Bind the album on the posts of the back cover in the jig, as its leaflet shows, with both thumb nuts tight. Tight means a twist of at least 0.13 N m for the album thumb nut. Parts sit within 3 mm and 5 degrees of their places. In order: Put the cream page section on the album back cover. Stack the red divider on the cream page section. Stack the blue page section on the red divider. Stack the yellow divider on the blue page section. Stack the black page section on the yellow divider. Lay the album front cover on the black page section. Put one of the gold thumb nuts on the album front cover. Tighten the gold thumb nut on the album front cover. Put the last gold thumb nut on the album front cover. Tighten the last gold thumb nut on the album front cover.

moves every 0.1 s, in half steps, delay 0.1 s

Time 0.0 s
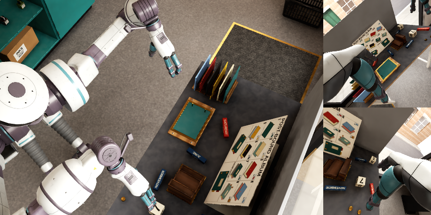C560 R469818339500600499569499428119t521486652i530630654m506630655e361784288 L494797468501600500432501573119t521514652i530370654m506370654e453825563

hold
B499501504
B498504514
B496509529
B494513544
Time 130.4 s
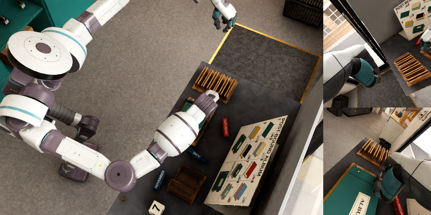C560 R545866451499600499563501578003t524540633i527573635m509554589e449826352 L565812531500600500413500550002t521459653i524426655m509446592e455806600

R497502497500578497500m500500497
R498502499498578499500t501505498i501495498m500500497
R497502497498582499500
R496502499498588499500t501507498i501494497m500500497
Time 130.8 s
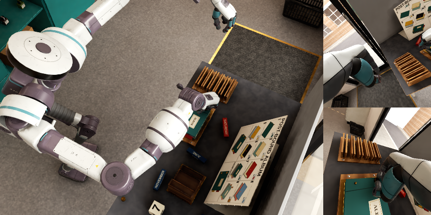C560 R544866451499600500594501533003t524540633i527573635m509555585e449820352 L565813531500600500413500550002t521459653i524426655m509446592e455806600

R496502502496596499500
R496502502497600500500i501493497m500501497e538474575
R496502502497604500500t502508497i502492496m500501497
R495500503496604499500
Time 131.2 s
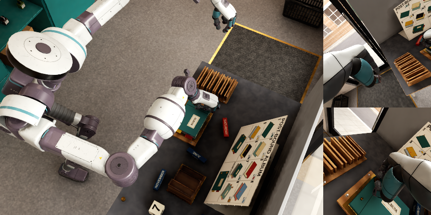C560 R544866450499600502594501466003t523541633i527573635m509555582e455816365 L565813531500600500413500550002t521459653i524426655m509446592e455806600

R495502503494604500500e538474606
R495502506496604502500i501491496m500500498e533434618
R495500506496604502500e523410623
R498500506496604502500e521440626
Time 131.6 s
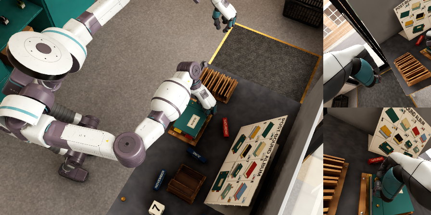C560 R543866451500600502546501411003t524541633i527573635m509556579e461806386 L565812531500600500413500550002t521459653i524426655m509446592e455806600

R498498506496598502500e515478611
R499498504496564502500
hold
R499498502499504502500
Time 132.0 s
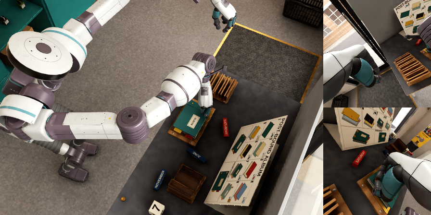C560 R543866451500600500492500400003t524541633i527573636m509556579e464804401 L565813531500600500413500550002t521459653i524426655m509446592e456806600

hold
R500500500500498500500t500506498i501493496
R500500500500490500500t500502499i501498499
R500500500500480500500t500499500i500501500e496486483
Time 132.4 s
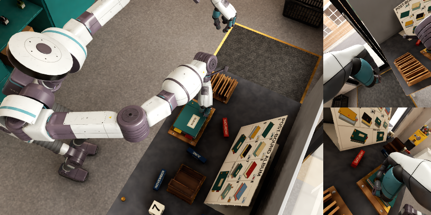C560 R543866451500600500492500400003t525541633i527573636m509556579e463804400 L565813531500600500413500550002t521459653i524426655m509446592e456806600

R500500500500470500500
R501500498500458500500t500498500i500501500e490472465
R504500498500430500500t500498500i500501500e477442444
R504500495502402501500t500496500i500503500
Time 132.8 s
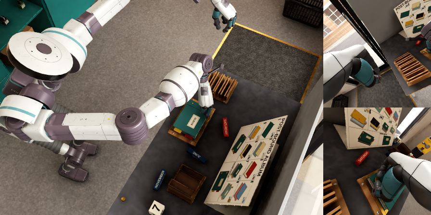C560 R543866451500600499518499402005t525540633i527575636m509556579e461797393 L565813531500600500413500550002t521459653i524426655m509446592e455806600

R501500496502388501500i499504499
R502500494503384500500t500499500m500499502
R505500497504384498500m500499507e461510380
R505500497504386501500m500500507
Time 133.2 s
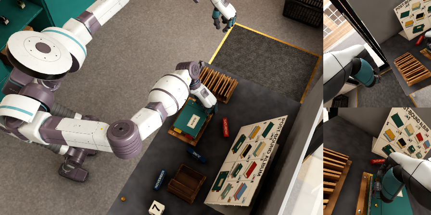C560 R543866451499600498583500444009t525537633i526578635m509555580e454794371 L565813531500600500413500550002t521459653i524426655m509446592e455806600

R504498498504394501500m500500508e461528401
R504498498506404500500m500500507
R504500501506414500500m500500506e476536439
R506502500506422500500
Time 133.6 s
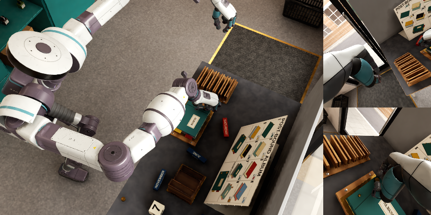C560 R544866451499600498599501515009t525538633i526579635m509554590e448800355 L565812531500600500413500550002t521459653i524426655m509446592e455806600

R504500501504426501500
R503500500504428501500e499548483
R502500501504428501500
R503500503504430501500e512578505
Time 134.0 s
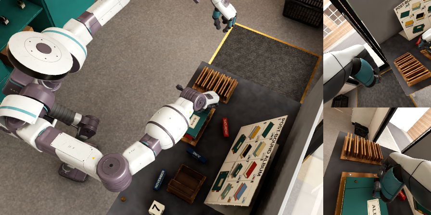C560 R544866451500600498578501563009t525538633i526579635m509555593e448809351 L565812531500600500413500550002t521459653i524426655m509446592e455805600

R503504503503428503500e523604525
R503506503502424504500e527604545
R500502503502418504500
R497502503503424503500
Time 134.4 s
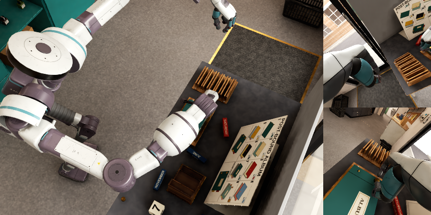C560 R545866451501600499535500593009t525538633i526579635m509555593e453827359 L565813531500600500413500550002t521459653i524426655m509446592e455806600

R499500504502454501500
hold
hold
hold
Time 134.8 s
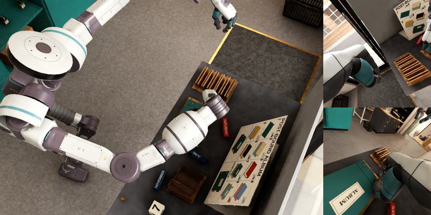C560 R545866452501600500508500600009t525538633i526579635m509555593e455829364 L565813531500600500413500550002t521459653i524426655m509446592e455806600

R500500500
Rt499502500i500497500
R500500500500504500500t500505500i501495500
R500500500500506500500t500504500i501495500
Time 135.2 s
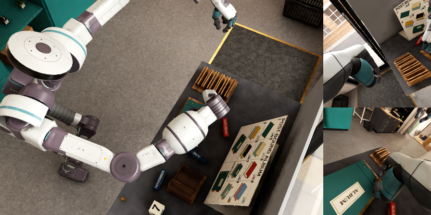C560 R545866452500600500509500600007t524539633i526577635m509555593e455829364 L565813531500600500413500550002t521459653i524426655m509446592e455806600

R501500498500508500500t500499500i501495500
R502500501500512500500i500495500e496492489
R500502500500520500500t500501499i500499499
R500500497500532500500t500504498i500498498m500500498e486480467
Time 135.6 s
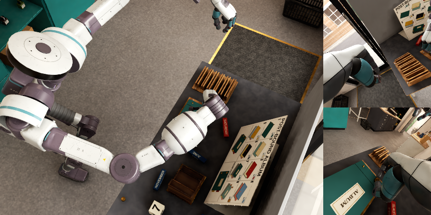C560 R545866452500600500516500599004t524538633i527572636m509555593e454828362 L565813531500600500413500550002t521459653i524426655m509446592e455806600

R501500496500552500500i500499499m500500496e477466454
R501500496500570500500t501505499i500497499
R498500496498578499500m500500496
R498500496500576497500e479444466
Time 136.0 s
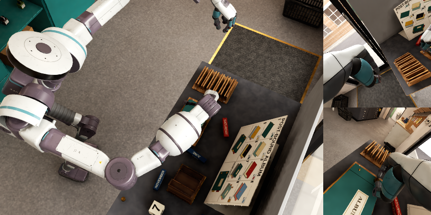C560 R545866451499600499554501584003t524540633i527572635m509555589e450820353 L565812531500600500413500550002t521459653i524426655m509446592e455806600

R497502497500574497500e486454480
R497502497501576498500e495484493
R498502499500578500500
R497502500498582499500
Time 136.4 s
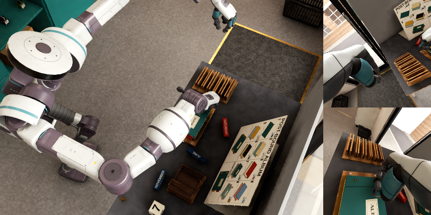C560 R544866451499600500590501544003t523540633i527573635m509555587e448814351 L565812531500600500413500550002t521459653i524426655m509446592e455806600

R496502502497586497500
R496502502497592497500t502505498i501496499m500500498e527470555
R496502502497598500500
R495502503496602502500t502507498i501495498m500500497e539480589
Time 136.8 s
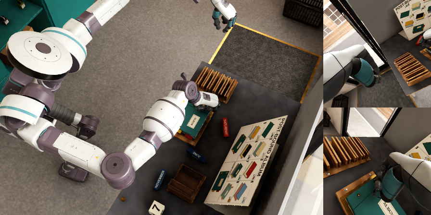C560 R544866450500600501599500483003t523540633i527572635m509555586e453808360 L565813531500600500413500550002t521459653i524426655m509446592e455806600

R496502505496604502500t502508497i501494497m500500497
R495502506494604500500e539496608
R495502506496604502500e535470619
R496502507496604502500t502509496i501492496m500501498e527452626
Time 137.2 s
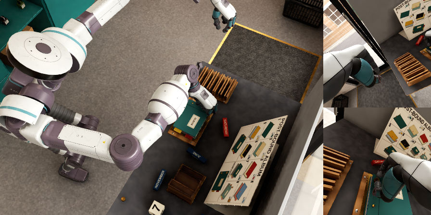C560 R543866450500600502561501421003t524541633i527573635m509555582e460806380 L565813531500600500413500550002t521459653i524426655m509446592e455806600

R498500506496604502500e523478620
R498500506496598502500m500501497e519508606
R499500504497562503500
R499500502497524503500e506498536
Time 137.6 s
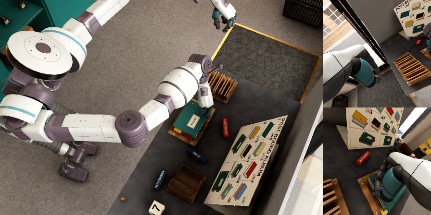C560 R543866451501600501496501400003t523541633i527573636m509556580e463804400 L565813531500600500413500550002t521459653i524426655m509446592e455806600

R499500502
hold
Rt502507497i501493497
R499500502500490500500t500502499i500498499
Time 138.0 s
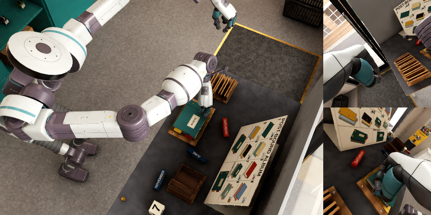C560 R543866451500600500491500400003t524541633i527573636m509556579e463803401 L565812531500600500413500550002t521459653i524426655m509446592e455806600

R500500500500480500500t500499500i500501500
R500500500500470500500
R501500498500458500500t500498500i500501500e492474467
R501500498500430500500i500501500e480448443
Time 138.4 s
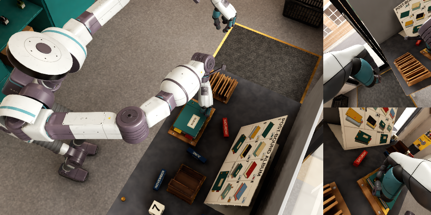C560 R543866451500600499508500400004t524540633i527574636m509556579e462800396 L565813531500600500413500550002t521459653i524426655m509446592e455806600

R504500495502402501500t500496500i500503500
R504500495502388501500i499504500
R504498495503384500500t499498500i499504499e461490377
R505500497506384500500t500501500m500499505
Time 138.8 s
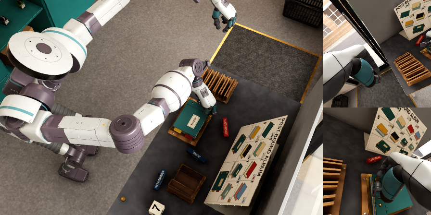C560 R543866451499600498570499428010t524537633i526578636m509556579e456794377 L565812531500600500413500550002t521459653i524426655m509446592e455806600

R504498498506386500500t500501500i500501500m500500507e457516384
R504502498504394501500m500500507
R504498498504404498500m500500507e468534420
R504502498506414500500i500499500m500499506
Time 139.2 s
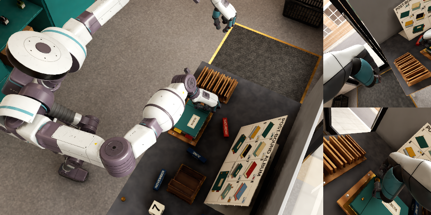C560 R544866451499600498600501499010t524537633i526579635m509556586e449798358 L565812531500600500413500550002t521459653i524426655m509446592e455806600

R506498500506420500500m500499505e482542453
R504500501504426501500
R503500500504428501500
R502502501504428501500e505554494
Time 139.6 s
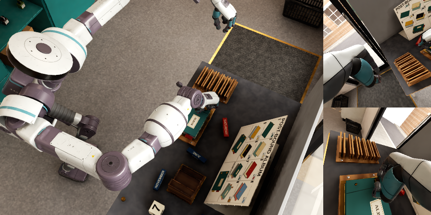C560 R544866451500600498585501552009t524537633i526579635m509554592e448807351 L565812531500600500413500550002t521459653i524426655m509446592e455806600

R504500501503430503500e513570509
R503500505503430503500e520600523
R502504504503422503500e531622547
R500506503503416503500e535600570
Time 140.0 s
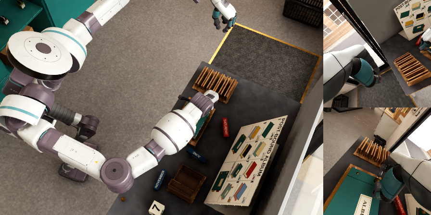C560 R545866452501600499549500587009t524537633i526579635m509554592e451825355 L565813531500600500413500550002t521459653i524426655m509446592e455806600

R500502503502424504500
R497500503500456503500
hold
hold
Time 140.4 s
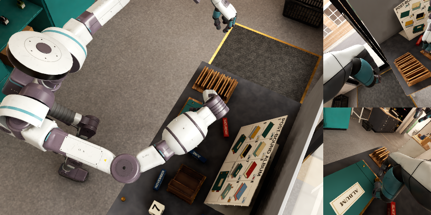C560 R545866452501600500508500600009t524537633i526579635m509554592e455832365 L565813531500600500413500550002t521459653i524426655m509446592e455806600

hold
hold
R503502503500502500500i500499500
R504502501500506500500t501504500i501495500
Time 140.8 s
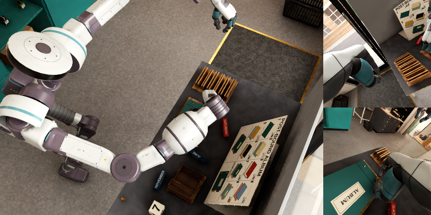C560 R545866452500600500509500600009t524537633i526579635m509554592e455831365 L565813531500600500413500550002t521459653i524426655m509446592e455806600

R503500500500508500500
R501500498500510500500t500499500i500495500
R500500500500518500500t500498500i500495500
R500502500500528500500t500499500i500499500
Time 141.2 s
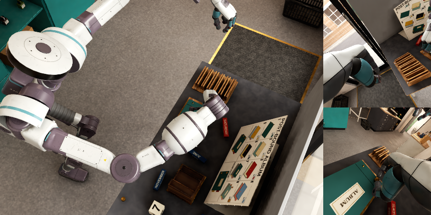C560 R545866452500600500515500599005t524539633i527573636m509554592e455831363 L565813531500600500413500550002t521459653i524426655m509446592e455806600

R500500497500548500500t500504499i500498499m500500499e480488456
R500500494500568500500t501505498m500500497
R498500496498578499500t501506499i500497499m500500496
R497500497498578499500t501504499m500500496
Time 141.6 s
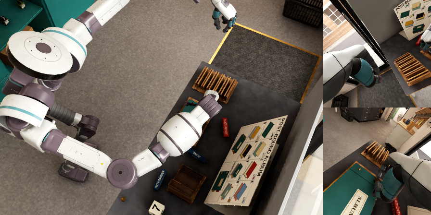C560 R545866451499600499551501586003t524540633i527572635m509555590e451827354 L565813531500600500413500550002t521459653i524426655m509446592e455806600

R497500497500578497500
R497502497500578497500m500500498
R498502499500578497500i501496498
R497502500498582499500
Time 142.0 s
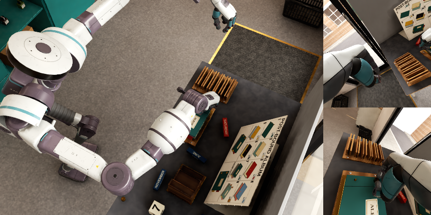C560 R545866451499600500589501546003t523540633i527572636m509555587e449821351 L565813531500600500413500550002t521459653i524426655m509446592e455806600

R497502500498588499500
R496502502497596500500
R496502502497600500500e535478570
R495502503496602499500
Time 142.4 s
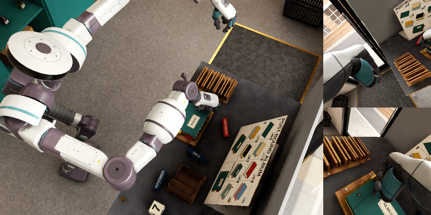C560 R544866450499600501599501483003t523540633i527572635m509555587e454818360 L565812531500600500413500550002t521459653i524426655m509446592e455806600

R495502503494604500500e542486599
R495502506494606500500e540474610
R496502507494604500500e532436617
R496502507496604502500e524408626
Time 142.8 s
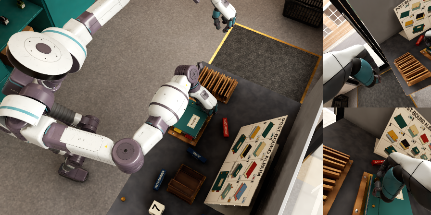C560 R543866450500600502561501421003t523540633i527572635m509555587e461811380 L565813531500600500413500550002t521459653i524426655m509446592e455806600

R498498506496604502500e519436625
R498498506496598502500e517480612
R499500504496562502500
R500500503497524503500t502504499i501495498m500500498
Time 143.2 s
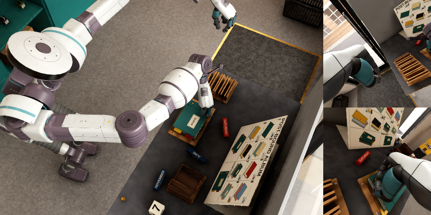C560 R543866451501600501496501400002t523541633i527573636m509555586e463804400 L565813531500600500413500550002t521459653i524426655m509446592e456806600

R502500501499504502500i501494497m500500497
Rt502505499i501493497
R502500501t502506498i501492496m500500498
Rt502505498i501494497
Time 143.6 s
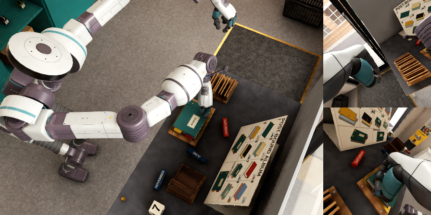C560 R543866451500600500491500400002t524541633i527572636m509555584e464804401 L565812531500600500413500550002t521459653i524426655m509446592e456806600

R502502501499490502500t500502499i500498499m500500501
R502502501500480500500t500499500i501500500m500500501
R500500500502470501500i500501500e494482474
R501500498502458501500t500498500i500501500e490470465
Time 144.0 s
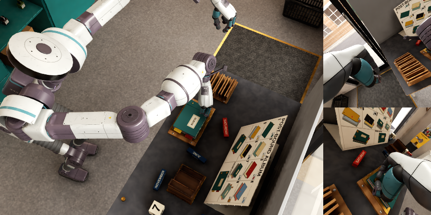C560 R543866451500600500501500400003t524541633i527573636m509555584e463802398 L565813531500600500413500550002t521459653i524426655m509446592e456806600

R503500500500430500500t500498500i500502500e479444445
R504500498500402500500t500496500i500503500
R501500496502388501500t500497500i500504499
R502500494503384500500t500499500m500500501
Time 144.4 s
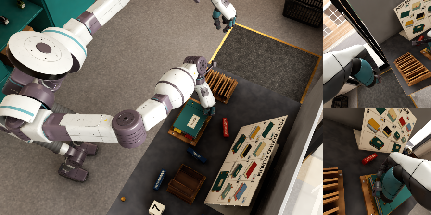C560 R543867451499600498553499415007t523538633i527576636m509555584e458794383 L565813532500600500413500550002t521459653i524426655m509446592e455806600

R505500494504384501500i499502500m500500504e457502376
R505500497504386501500m500500506e457514387
R506498500506394500500m500500506
R503498500506404500500m500500504e467538416
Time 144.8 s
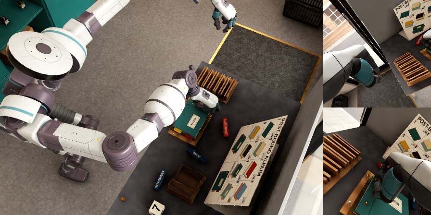C560 R544867451499600498598501481009t523537633i526579636m509554589e451797361 L565813531500600500413500550002t521459653i524426655m509446592e456807600

R504498498506412500500m500500503
R504498498506420500500e484536457
R503504500504426501500
R504500501504428501500
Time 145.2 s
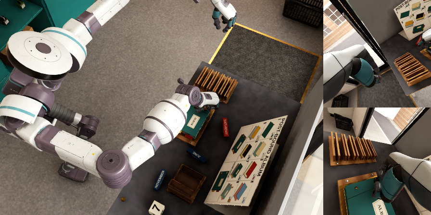C560 R544866451500600498591501541009t523537633i526579636m509554593e447803352 L565812531500600500413500550002t521459653i524426655m509446592e455805600

R503502503504428501500
R503500503504430501500e513576506
R502500504503430503500e520596523
R500504503503424503500t501500500e529598543
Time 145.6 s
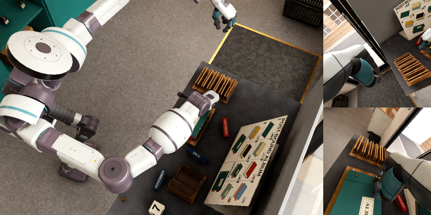C560 R545866451501600499560500580009t523537633i526579636m509554593e450819353 L565813531500600500413500550002t521459653i524426655m509446592e455806600

R500504503503418503500
R500502503500424503500
R499500504500454503500
hold
